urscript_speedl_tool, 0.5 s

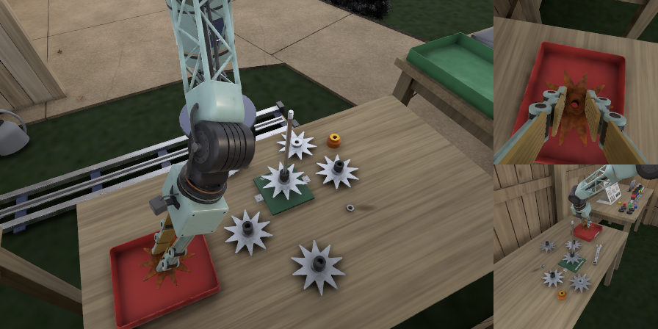R -220 642 245, -48 85 -22, -41 0 91, 33. Camera 741, -3 79 62, 100 4 0

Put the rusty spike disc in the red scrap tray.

speedl(in_tool([-0.002, 0.002, 0.085, 0.00, 0.00, 0.00]), a=5)
rq_move(220)
